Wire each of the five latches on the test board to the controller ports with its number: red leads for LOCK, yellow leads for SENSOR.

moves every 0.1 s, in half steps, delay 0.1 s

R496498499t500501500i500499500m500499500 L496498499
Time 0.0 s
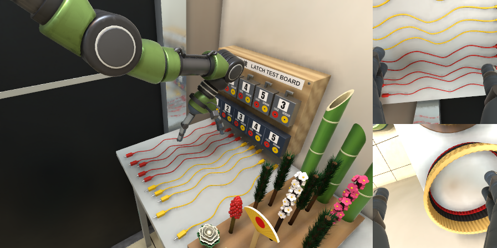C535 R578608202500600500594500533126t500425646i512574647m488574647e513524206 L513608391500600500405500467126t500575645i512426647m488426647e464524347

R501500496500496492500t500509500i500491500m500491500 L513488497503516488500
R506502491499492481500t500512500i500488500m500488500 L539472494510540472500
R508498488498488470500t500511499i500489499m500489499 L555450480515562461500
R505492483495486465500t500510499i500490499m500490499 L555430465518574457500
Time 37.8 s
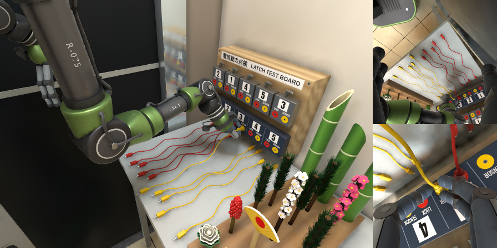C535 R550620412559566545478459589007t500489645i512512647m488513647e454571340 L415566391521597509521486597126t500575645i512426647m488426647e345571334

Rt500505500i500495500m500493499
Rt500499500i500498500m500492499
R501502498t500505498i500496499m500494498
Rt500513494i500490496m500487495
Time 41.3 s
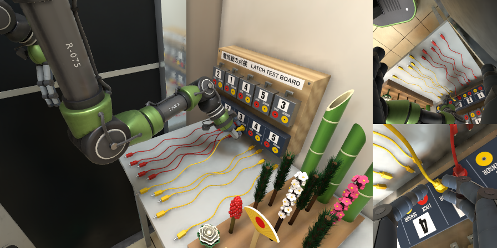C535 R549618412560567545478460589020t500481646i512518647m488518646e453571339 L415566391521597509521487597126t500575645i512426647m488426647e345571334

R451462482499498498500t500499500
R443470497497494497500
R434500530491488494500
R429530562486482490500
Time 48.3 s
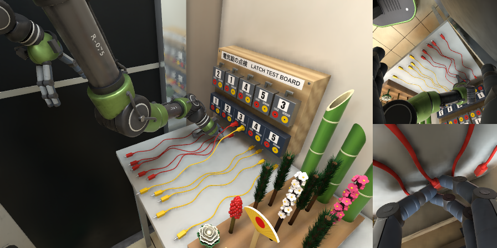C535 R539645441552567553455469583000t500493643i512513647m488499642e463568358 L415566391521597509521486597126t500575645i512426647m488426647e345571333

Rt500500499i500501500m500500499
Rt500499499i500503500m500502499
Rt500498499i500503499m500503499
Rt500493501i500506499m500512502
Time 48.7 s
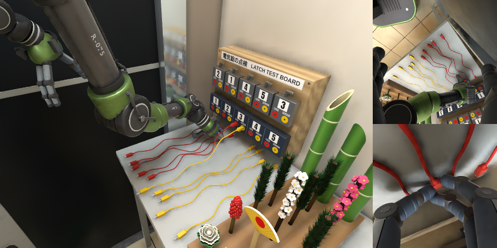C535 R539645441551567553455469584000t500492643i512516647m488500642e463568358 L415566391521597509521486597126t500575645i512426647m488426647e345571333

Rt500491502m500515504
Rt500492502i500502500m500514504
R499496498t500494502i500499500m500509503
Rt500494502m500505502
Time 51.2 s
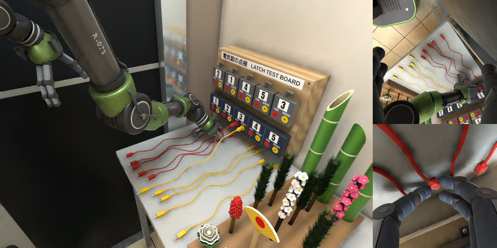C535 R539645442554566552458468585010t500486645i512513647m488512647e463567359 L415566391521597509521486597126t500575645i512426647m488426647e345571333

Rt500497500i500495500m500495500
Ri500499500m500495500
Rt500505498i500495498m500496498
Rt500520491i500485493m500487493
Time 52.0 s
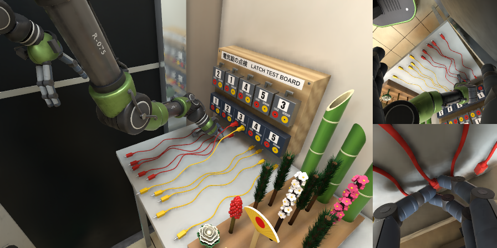C535 R539645442554567552458468585000t500493641i512511647m488496641e463567359 L415566391521597509521486597126t500575645i512426647m488426647e345571333

Ri500467480
Rt500521489i500471484m500489494
Rt500516493i500475487m500493496
Rt500510496i500479490m500497499
R497496497500502500500t500508497i500481491m500499499
R491488494
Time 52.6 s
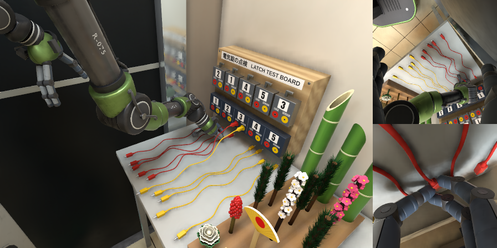C535 R539645442554567552458468585000t500492643i512511647m488497642e463567359 L415566391521597509521486597126t500575645i512426647m488426647e345571333

R482476489500506500500
R468460481500516500500
R453450475500526500500
R441442467500528500500
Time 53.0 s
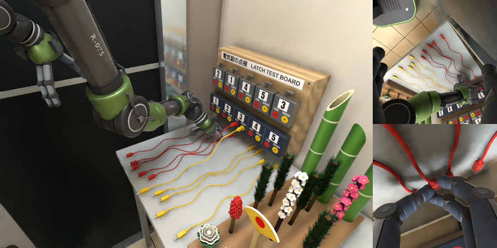C535 R537641441556567549461468587000t500491643i512511647m488498642e461568357 L415566391521597509521487597126t500575645i512426647m488426647e345571333

R434436461500526500500t500513494i500478489m500494497
R434430455t500517492i500475487m500492496
R441424451500508500500t500520490i500472485m500489494
R468420443t500523487i500470482m500487492
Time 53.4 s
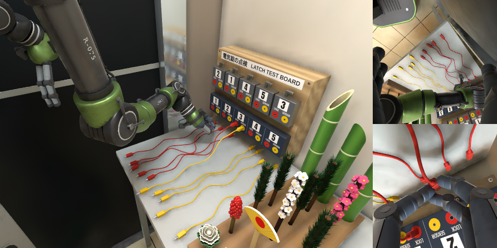C535 R526631434562567540475469592000t500491643i512511647m488497642e456570349 L415566391521597509521487597126t500575645i512426647m488426647e345571333

R495420434t500525485i500467480m500485491
R526430420504500501500t500526484i500466479m500485490
R544446406509500505500i500465478
R556466393513500506500
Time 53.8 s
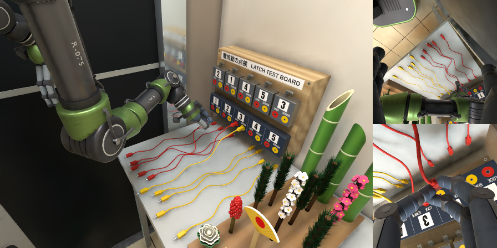C535 R524617423562567540476468592000t500492643i512511647m488495641e451571338 L415566391521597509521487597126t500575645i512426647m488426647e345571333

R560480386516500509500
R560490386516502509500t500523487i500467480m500488492
R561496398516502509500t500526484i500465478m500486490
R558508433511502505500t500523487i500467480m500488492
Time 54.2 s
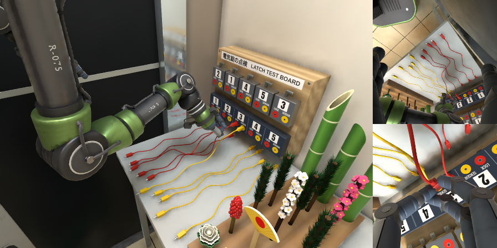C535 R534613404558567546478459588000t500492643i512511647m488495641e443570327 L415566391521597509521487597126t500575645i512426647m488426647e345571334

R554522471508500502500t500522488m500489493
R551534504t500523487m500488492
R547536519t500518491i500470483m500492495
R533526517t500512495i500474486m500496498
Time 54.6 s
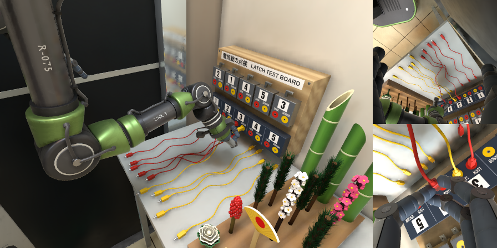C535 R544616397557566550479453586000t500492643i512511647m488495641e442571329 L415566391521597509521486597126t500575645i512426647m488426647e345571334

Rt500507498i500478489m500499500
hold
Rt500509496i500479489
Rt500510496
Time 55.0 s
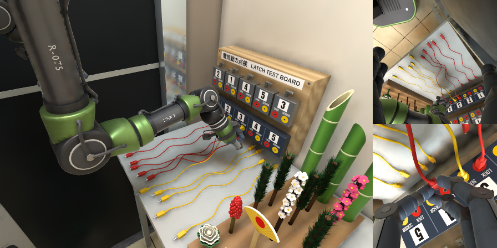C535 R549620399557566550479453586000t500490644i512510647m488496642e446571332 L415566391521597509521486597126t500575645i512426647m488426647e345571334

hold
hold
R511496505499502502500
R522494512
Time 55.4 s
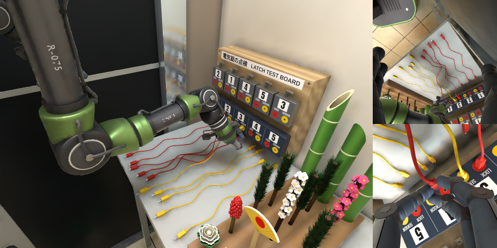C535 R548619399557566550479453586000t500490644i512510647m488496642e446571332 L415566391521597509521486597126t500575645i512426647m488426647e345571334

R528494518500502500500
R526496518
R522498512
R516496509
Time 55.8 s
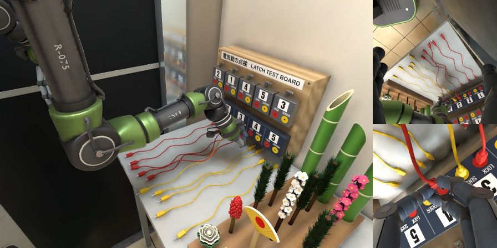C535 R553619402557566549480453586000t500490644i512510647m488496642e451571336 L415566391521597509521486597126t500575645i512426647m488426647e345571334

R511498505
R507496504
R507496504
R507498504
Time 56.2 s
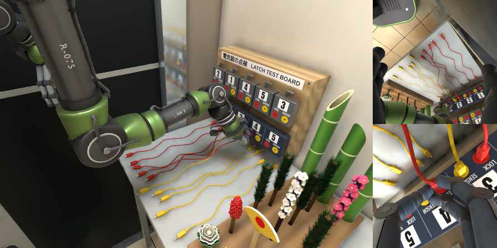C535 R555619404557566549480453586000t500490644i512510647m488496642e453571338 L415566391521597509521486597126t500575645i512426647m488426647e345571334

R511500505
R516500509t500512495i500478489m500497498
R523500513t500516492i500476487m500494496
R527500516t500520490i500474485m500491494
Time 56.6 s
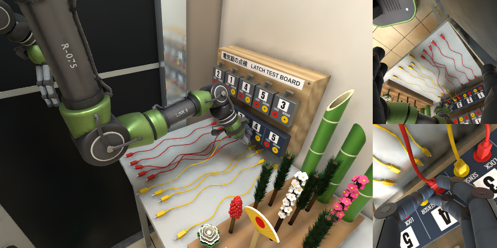C535 R557619404557566549480453586000t500490644i512510646m488496642e454571339 L415566391521597509521486597126t500575645i512426647m488426647e345571334

R522500512t500523487i500471483m500489493
Rt500528482i500473486m500488492
R516500509t500531478i500471484m500486490
Rt500530479
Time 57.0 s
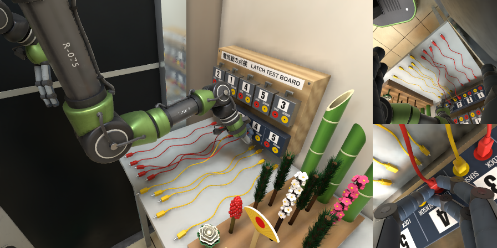C535 R558619405557567549480454586000t500491643i512510646m488494641e456571340 L414566391521597509521486597126t500575645i512426647m488426647e345571333

Rm500487491
Rt500529481
R507494506
R501494502t500522487i500476489m500490494
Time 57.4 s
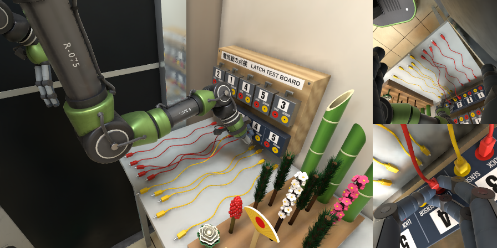C535 R559619405556567549480454586000t500492642i512511646m488493640e456571340 L414566391521597509521486597126t500575645i512426647m488426647e345571333

R499494502t500508496i500491497m500497498
R499494502t500499500i500501500m500501500
Rt500499500i500502500m500502500
Rt500498500i500503500m500503500
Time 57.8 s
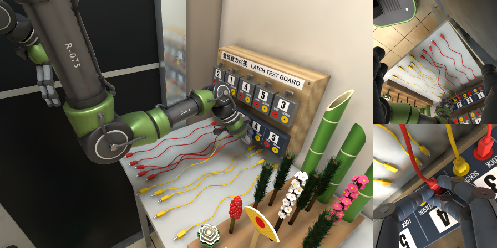C535 R558619405557566549480453586000t500490643i512512647m488495641e455571340 L415566391521597509521486597126t500575645i512426647m488426647e345571334

Rt500497499i500504499m500504500
Rt500496501i500505500m500516504
Rt500496502i500503500m500518505
Rt500496502m500516505
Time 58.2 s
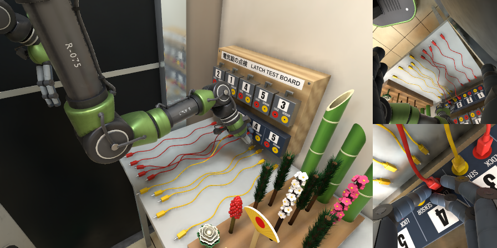C535 R559619406557566549480453586006t500486643i512516646m488502641e456571340 L415566391521597509521486597126t500575645i512426647m488426647e345571334

Rm500516505
Rt500498501m500517506
Rt500498501m500518506
Rm500519506
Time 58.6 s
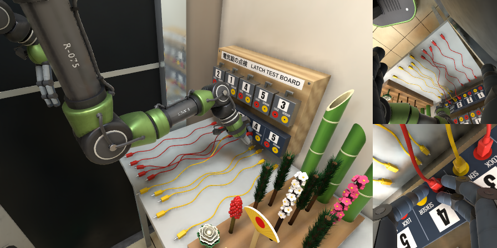C535 R558619405557566549480453586014t500482645i512517646m488510643e455571340 L415566391521597509521486597126t500575645i512426647m488426647e345571334

Rm500520506
Rm500521506
Rm500522506
Rm500522506
Rm500523506
R505496505m500524506
R499492502m500524506
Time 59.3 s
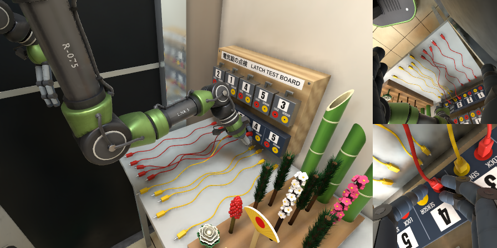C535 R558619405557566548481453586017t500482645i512517646m488513644e455571339 L415566391521597509521486597126t500575645i512426647m488426647e345571334

R490486497t500498500i500502500m500527506
R480472490m500526505
R468462487m500522503
R455458490499498498500m500514501
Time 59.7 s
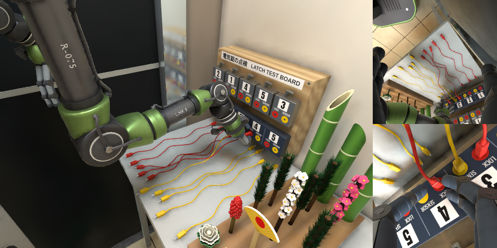C535 R555616403557566549480453586028t500480645i512518646m488531650e452571337 L415566391521597509521486597126t500575645i512426647m488426647e345571334

R439466502497496497500m500496499
R428490534491492494500m500483497
R421516570486486490500m500482497
R415540597483482487500m500487497
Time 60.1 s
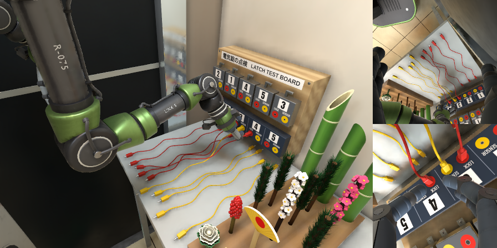C535 R547612405557566549478456587029t500480645i512519646m488532649e448571334 L415566391521597509521486597126t500575645i512426647m488426647e345571334

R416548610481480485500
R415552614481480485500
R419554613481482485500m500499500
R437558601485484488500
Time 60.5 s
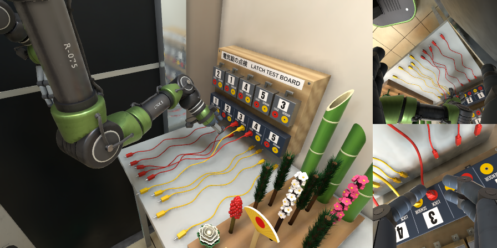C535 R532620423558566547465468588023t500480645i512519646m488520646e451571337 L415566391521597509521486597126t500575645i512426647m488426647e345571334

R464562586488488491500
R499566566493492496500
R526564551
R541554540
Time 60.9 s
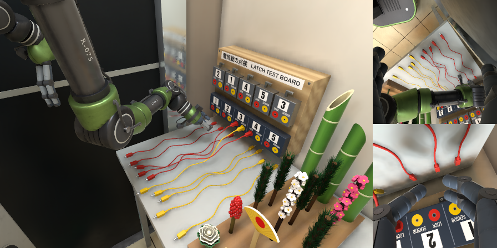C535 R524631439559566546456478587023t500480645i512519646m488519646e455570350 L415566391521597509521486597126t500575645i512426647m488426647e345571333

R543540532
R530522521
hold
hold
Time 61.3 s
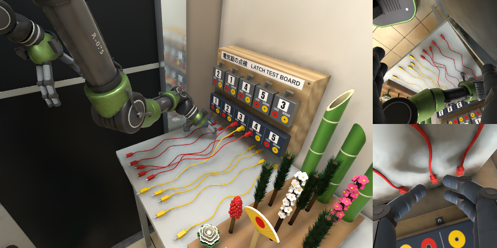C535 R531639446559566546456478587023t500480645i512519646m488519646e460567360 L415566391521597509521486597126t500575645i512426647m488426647e345571333

hold
hold
hold
R503508488493514494500
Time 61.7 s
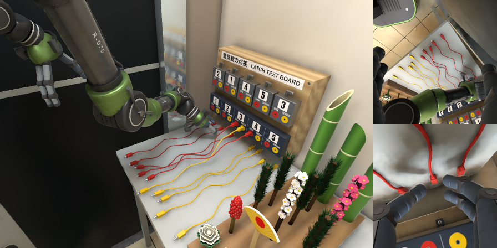C535 R532640446559566546456478587023t500480645i512519646m488519646e460567361 L415566391521597509521486597126t500575645i512426647m488426647e345571333

R508516479486526490500
R510520478487528488500
R507520483490520491500
R499516487
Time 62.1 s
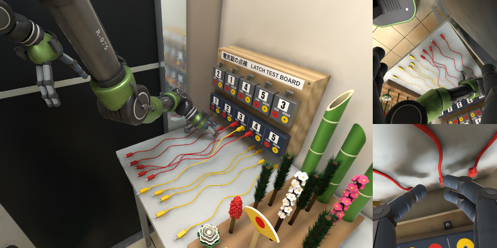C535 R533643443567566534466486593023t500480645i512519646m488519646e463564369 L415566391521597509521486597126t500575645i512426647m488426647e345571333

R491508489
R476502481500502500500
R462500473
R458498472
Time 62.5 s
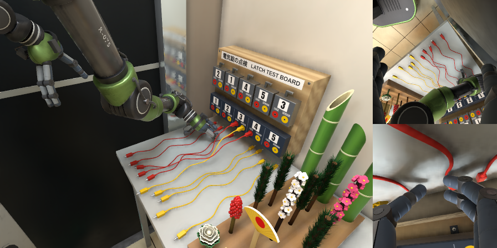C535 R532644441569565531469487594023t500480645i512520646m488519646e462564369 L415566391521597509521486597126t500575645i512426647m488426647e345571333

R463494475i500499500
R477484485
R492474498503500503500
R516474519511504507500
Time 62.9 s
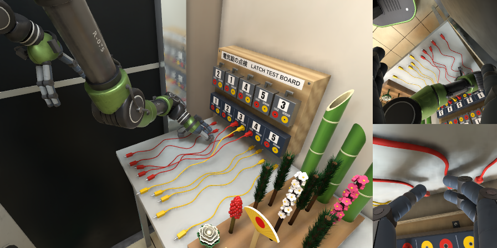C535 R526643437569565531469488594023t500480645i512519647m488519646e459567362 L415566391521597509521486597126t500575645i512426647m488426647e345571333

R534482536520508512500
R545490548525510515500
R545494550525510515500
R530496533518508511500
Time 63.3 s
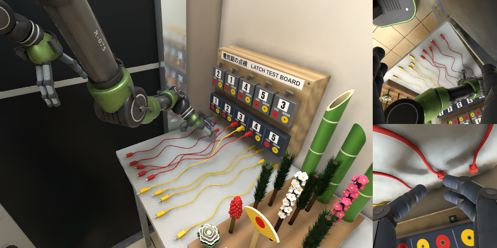C535 R531640443566566535474477594023t500480645i512519646m488519646e461566365 L415566391521597509521486597126t500575645i512426647m488426647e345571333

hold
hold
R499496498
hold
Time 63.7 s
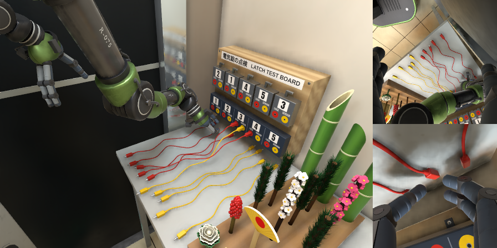C535 R535640447564567537479469593023t500480645i512519646m488519646e464564369 L415566391521597509521487597126t500575645i512426647m488426647e345571333

R501498498500496500500
R505500497500476500500
R509504496500458500500
R510510494500456500500t500504499i500497499m500497499
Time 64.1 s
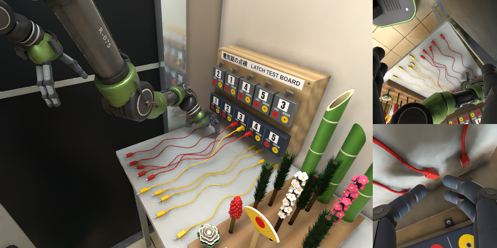C535 R535640447563567540475469592023t500480645i512519646m488519646e464565368 L415566391521597509521487597126t500575645i512426647m488426647e345571333

R507512496502466501500t500503500i500497500m500497500
R502516499t500506498i500495499m500495499
R500518500500492500500t500515494i500488496m500488496
R500514500t500503501i500496501m500496501
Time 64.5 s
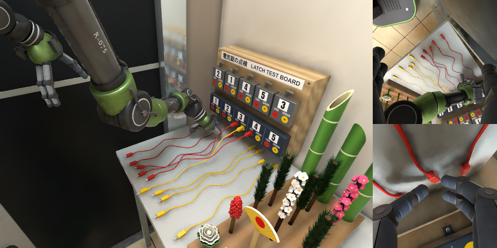C535 R536642447552567553456468584016t500483645i512516646m488516646e463567361 L415566391521597509521486597126t500575645i512426647m488426647e345571333

R500508500t500500502i500498501m500498501
Rt500498503i500505502m500500502
R499502498t500496501m500496500
Rm500496500
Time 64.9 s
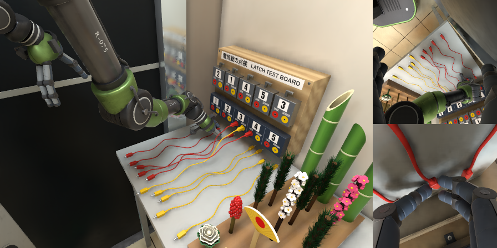C535 R537645448552567553455469583008t500488645i512513647m488511646e464566362 L415566391521597509521486597126t500575645i512426647m488426647e345571333

Ri500501500m500496500
Rm500496501
Rt500504498i500495498m500497498
Rt500519491i500483493m500486493
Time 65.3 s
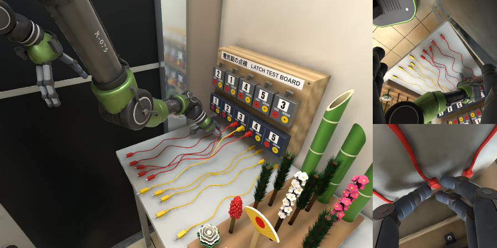C535 R537645448552567553455469583008t500486645i512516647m488507647e464566362 L415566391521597509521486597126t500575645i512426647m488426647e345571333

Rt500530482i500474487m500478486
Rt500527483i500475487m500480488
Rt500518490i500477490m500488494
Rt500516492i500477490m500490495
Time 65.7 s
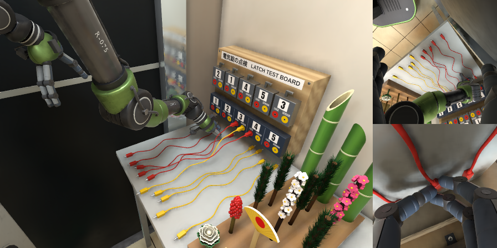C535 R537645447552567553455469584000t500494641i512513646m488498642e464566362 L415566391521597509521486597126t500575645i512426647m488426647e345571333

Rt500517491i500477489m500490494
Rt500518490i500476488m500488493
Rt500519490i500475488
R499496498t500520489i500475487
Ri500474486m500487492
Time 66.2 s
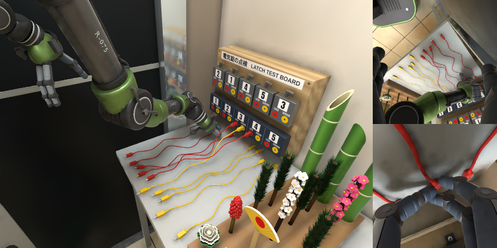C535 R537645447552567553455469583000t500494642i512513646m488498642e464566362 L415566391521597509521486597126t500575645i512426647m488426647e345571333

Rt500521488i500473486
Rm500486492
Rt500522487i500472485m500486491
R495492496i500471484m500485490
R489482493500504500500t500523486i500470484
R475468485500510500500i500470483m500484490
R459454476500522500500i500469483
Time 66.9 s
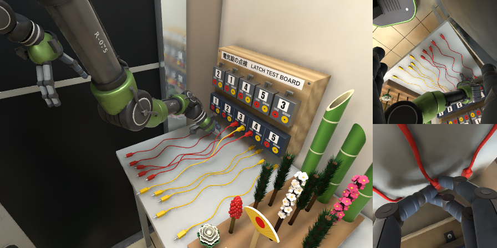C535 R536644447552567553455469584000t500494641i512513646m488497642e463567361 L415566391521597509521487597126t500575645i512426647m488426647e345571333

R447444467502530501500t500524485i500469482m500484489
R445434458506534502500
R454428448511528507500
R469418438520518512500
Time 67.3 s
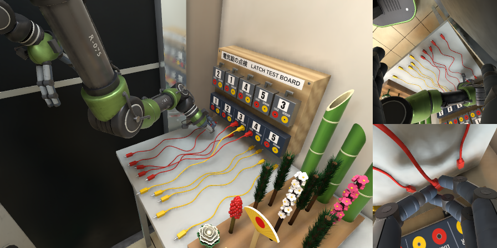C535 R527633441560567544471467590000t500494641i512513646m488496642e457569353 L415566391521597509521487597126t500575645i512426647m488426647e345571333

R491422442521508514500
R513434460520502512500
R521456483512500508500
R515478498
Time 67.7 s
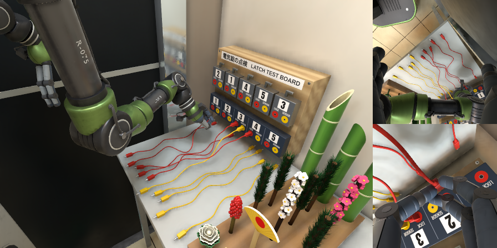C535 R526621432557566548479455587000t500494641i512513646m488496642e453571343 L415566391521597509521486597126t500575645i512426647m488426647e345571333

R506492502
Rt500524486i500468481m500484490
hold
hold
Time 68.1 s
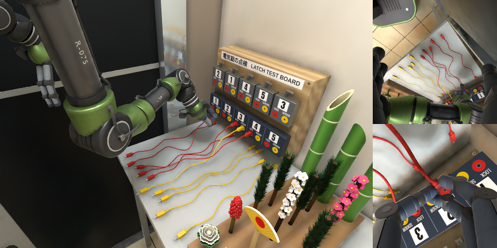C535 R528619432556566549480453586000t500494642i512513646m488496642e454571343 L415566392521597509521487597126t500575645i512426647m488426647e345571334

R512498501501494498500
R525500509503488497500
R532500513503488497500
R529500514503490497500
